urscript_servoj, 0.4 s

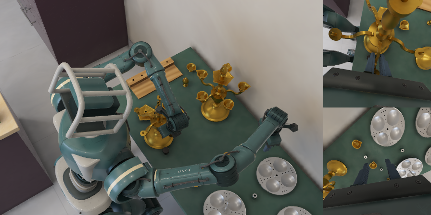R joints 111 33 -124 55 -63 84 -144, 598 -324 986, -1 -1 -100, -36 -93 1, 46. L joints 107 -7 -107 97 108 -92 7, 325 -31 927, 1 38 -93, 100 -2 0, 13. Torso joints 361. Base. Camera -124 -665 2403, 29 43 -86, 83 -56 0
servoj([1.9331, 0.5712, -2.1592, 0.9525, -1.1033, 1.4581, -2.5057]) # right
rq_move(149) # right
servoj([1.8631, -0.1179, -1.8691, 1.6858, 1.8830, -1.6059, 0.1164]) # left
rq_move(224) # left
set_torso([0.361])
set_base([0.000, 0.000, 0.0000])

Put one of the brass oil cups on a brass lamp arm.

servoj([1.8708, -0.1149, -1.8597, 1.6865, 1.8904, -1.6138, 0.1146]) # left
rq_move(208) # left
